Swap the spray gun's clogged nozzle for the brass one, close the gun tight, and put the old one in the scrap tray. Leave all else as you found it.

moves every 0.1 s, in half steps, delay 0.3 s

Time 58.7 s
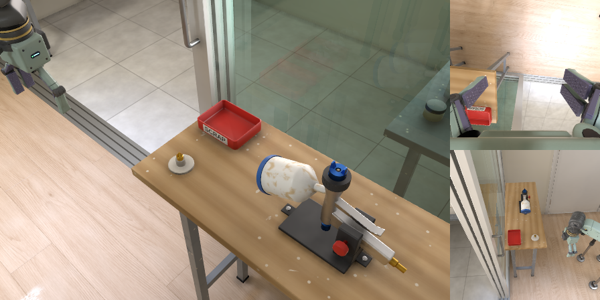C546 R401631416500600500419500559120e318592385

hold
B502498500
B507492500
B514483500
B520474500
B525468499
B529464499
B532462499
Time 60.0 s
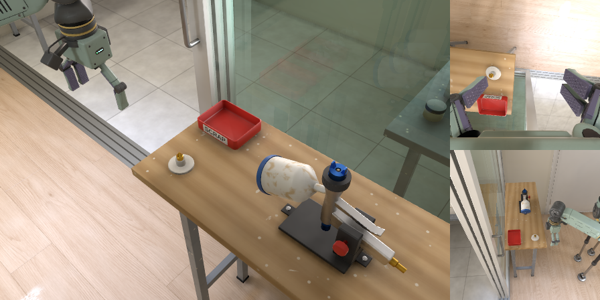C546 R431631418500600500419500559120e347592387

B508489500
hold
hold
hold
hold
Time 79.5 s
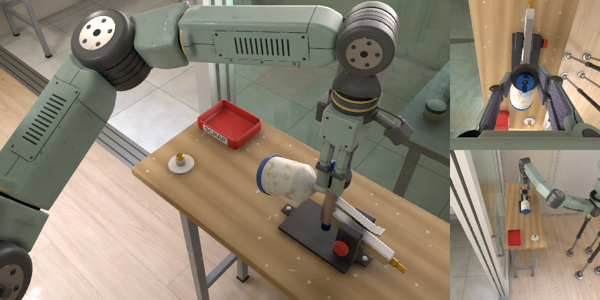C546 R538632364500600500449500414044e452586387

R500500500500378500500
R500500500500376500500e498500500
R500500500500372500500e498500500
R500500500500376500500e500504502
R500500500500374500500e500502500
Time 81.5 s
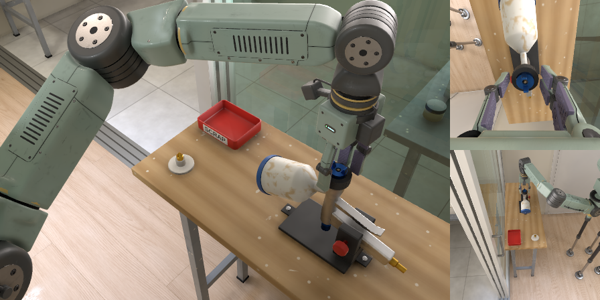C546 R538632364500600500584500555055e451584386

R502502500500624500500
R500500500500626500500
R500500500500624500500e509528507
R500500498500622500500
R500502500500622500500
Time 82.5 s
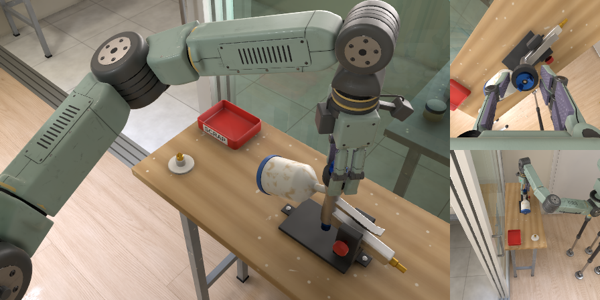C546 R539632364500600500498500400052e456597390

R500498500500380500490
R500496500500376500490
R500496500500376500500
R500496500500374500500
R500494500500376500500
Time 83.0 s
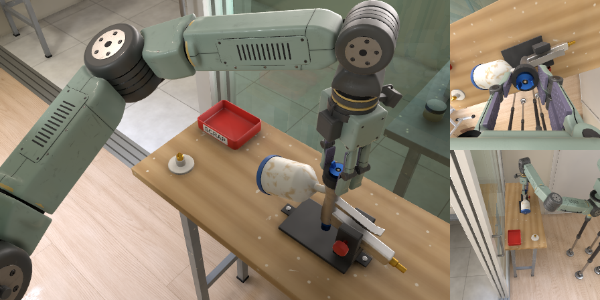C546 R538632365500600500555500416044e454593389

R500494500500376500500
R500494500500374500500e495486495
R500492500500374500500e502498498
R500492500500376500500e501492496
R500498500500382502500e497482490
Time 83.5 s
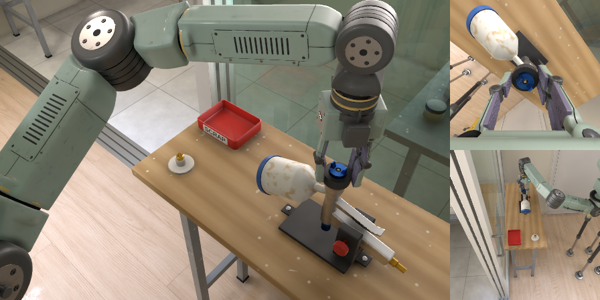C546 R538632364500600500599500513044e452586387

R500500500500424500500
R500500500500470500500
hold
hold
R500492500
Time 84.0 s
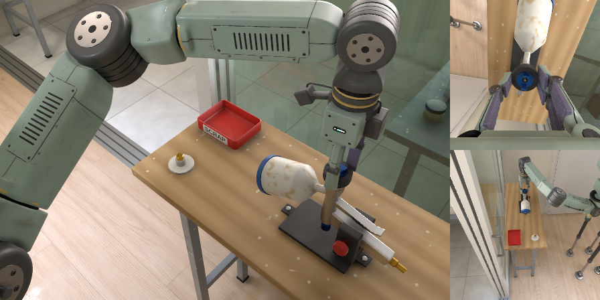C546 R538630364500600500552500585044e452583385

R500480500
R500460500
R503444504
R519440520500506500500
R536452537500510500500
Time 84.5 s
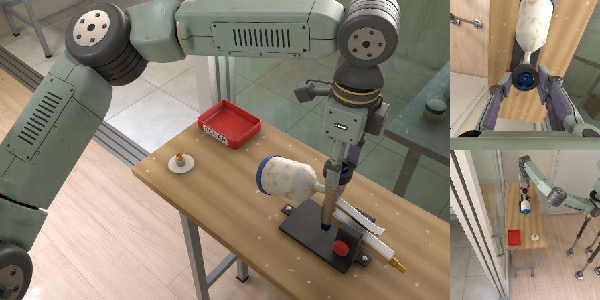C546 R538628364500600500552500586044e452582385

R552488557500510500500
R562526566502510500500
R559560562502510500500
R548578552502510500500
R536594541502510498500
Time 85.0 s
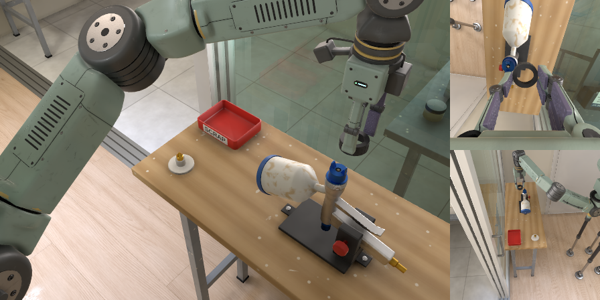C546 R547618373500600499557501582044e458581379

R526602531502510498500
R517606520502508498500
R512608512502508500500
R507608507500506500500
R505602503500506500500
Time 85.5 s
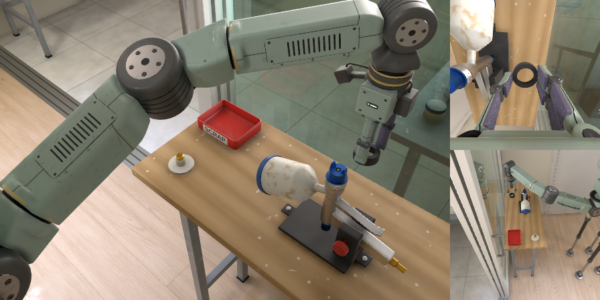C546 R557640385500600500564500577043e468593378

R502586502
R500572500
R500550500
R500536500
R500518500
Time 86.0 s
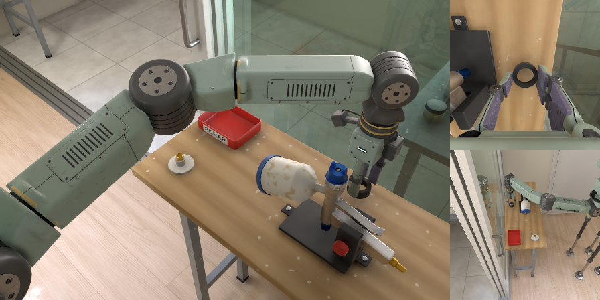C546 R558666386499600500567500574043e469605382

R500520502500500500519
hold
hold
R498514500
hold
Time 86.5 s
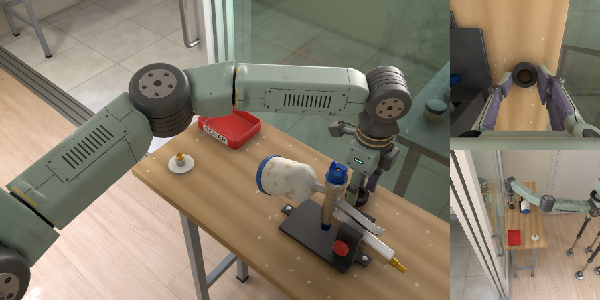C546 R559671386501600501567499574048e468608384

hold
hold
R498492498
R498478498498500500486
R500454498
R500434500
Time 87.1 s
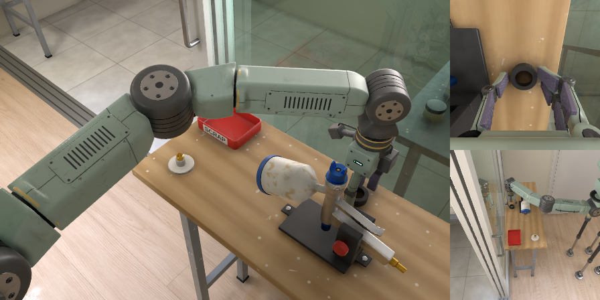C546 R559672386501600501567499574060e468609384

R500414498
R497404494
R493398493
R490398489
R486402486500500502500
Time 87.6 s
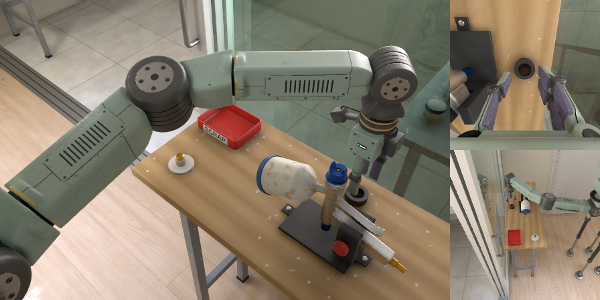C546 R558659386501600500567500574049e468603383

R481400478
R471406468
R464416461
R455430452
R446442443
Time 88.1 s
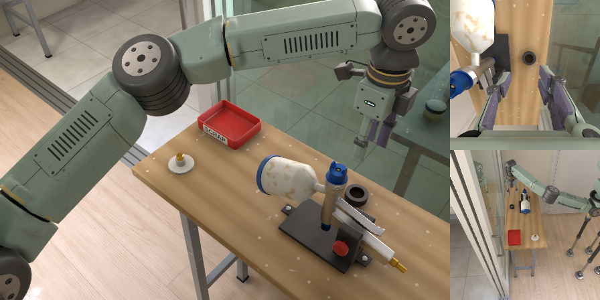C546 R555633382500600500568500574050e467590378

R443468439
R448496445e457488524
R466518462
R486528484
R497524494
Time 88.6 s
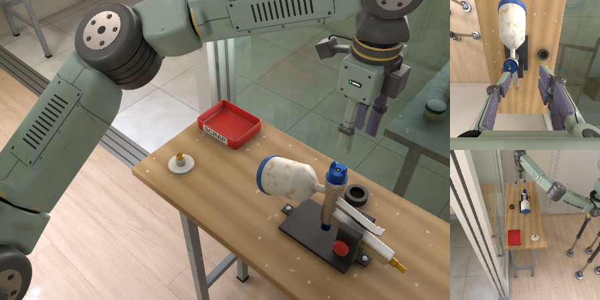C546 R543616369500600501568499574050e456579380

R500514498498502500500
R500504500
hold
hold
R500514500
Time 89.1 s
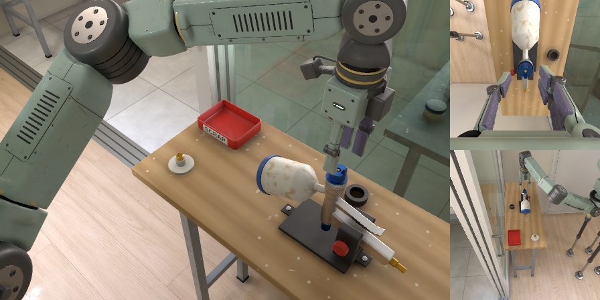C546 R538620364500600500568500573050e452580383

R500528500
R500536502
R500534500
R500526500
R500516500500500500476
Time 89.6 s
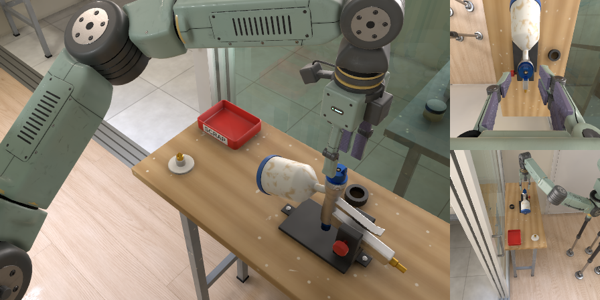C546 R538623364500600500568500573050e452581384

R500508500
hold
hold
hold
R500500500
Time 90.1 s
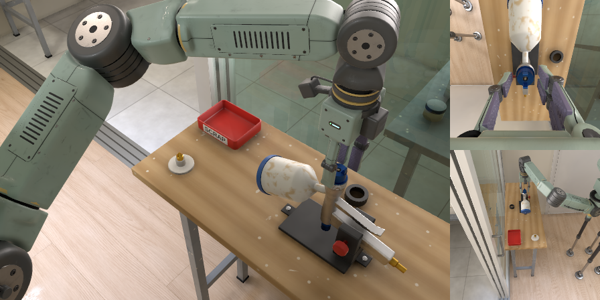C546 R538629364500600500568500573042e452583386

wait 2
R500492500
R500482500
R500468500
R501460504
R504464528
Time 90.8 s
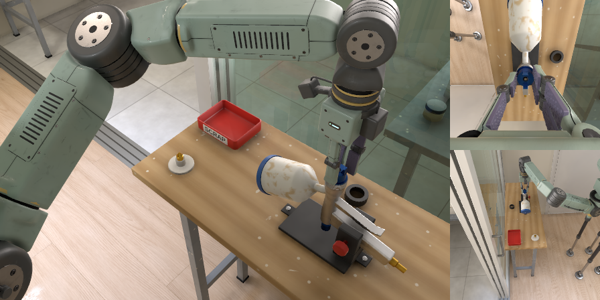C546 R538629364500600500568500573027e452583386

R506476558
R510500583
R511524593
R511548591
R509562581
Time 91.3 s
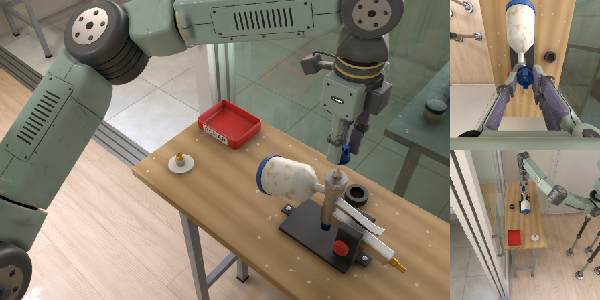C546 R539621370500600500568500573027e452581384

R507576568
R505588552
R505596536
R503598524
R502598516
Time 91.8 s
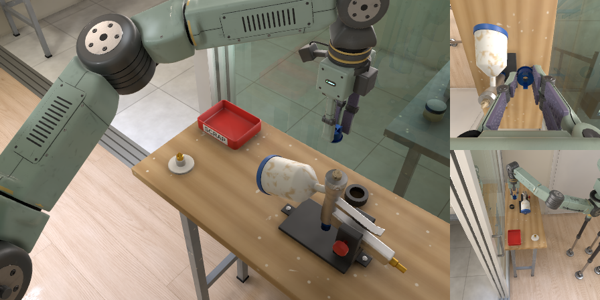C546 R542633392500600499568501573027e453589388

R501596508
R500586502
R500570500
R498550500
R498534500
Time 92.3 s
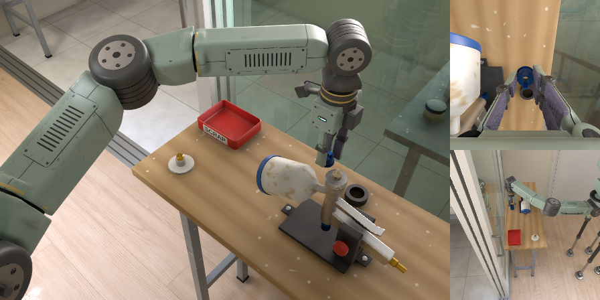C546 R542659398500600500568500573027e452601393

R500520500
R500510500500500500521
R500504500
hold
hold
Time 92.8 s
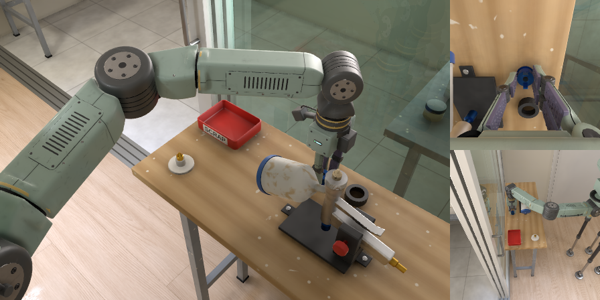C546 R542672398500600500568500573027e452607395

hold
hold
hold
hold
R500488500
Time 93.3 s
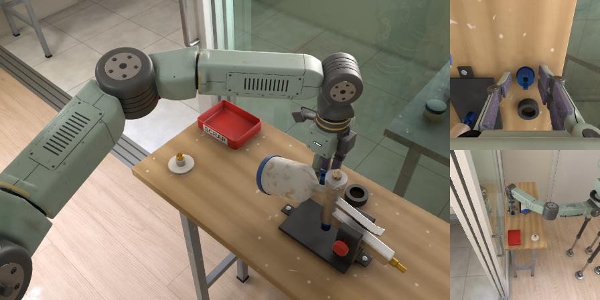C546 R542672398500600500568500573048e452607395

R500472500500500500488
R500448500
R500426500
R502404500
R502390498
R499388492
R498388486
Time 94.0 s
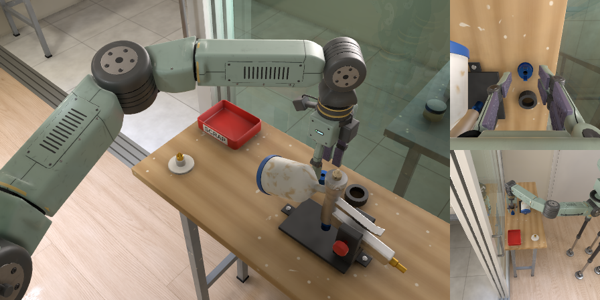C546 R542662398500600500568500573048e452602394

R498392470
R495404452e505460477
R492422426
R489446407
R488476397
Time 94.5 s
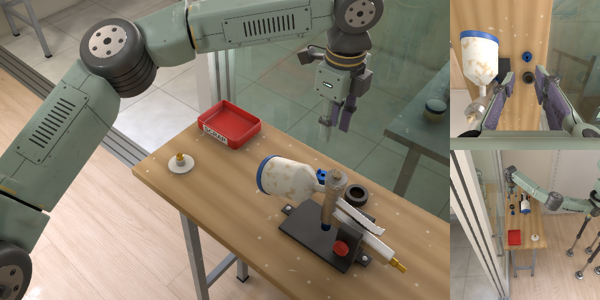C546 R542634395500600500568500573036e453589388

R488496399
R491510422
R495510448
R498508472
R500504488
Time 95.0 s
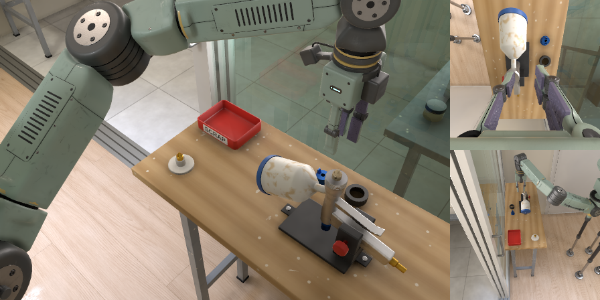C546 R539622372500600501568500573036e452581384

R499504496
hold
hold
hold
R500510500
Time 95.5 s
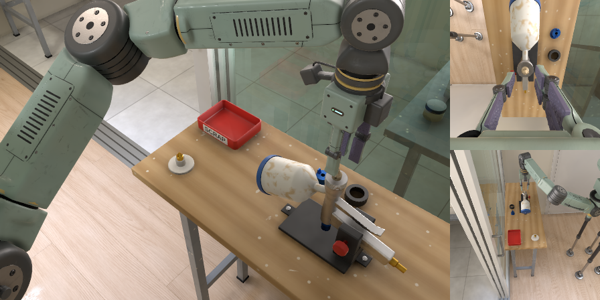C546 R538623364500600500568500573036e452581384

R500522500
R500530502
R500530502
R500522500
R500514500500500500464
R500506500
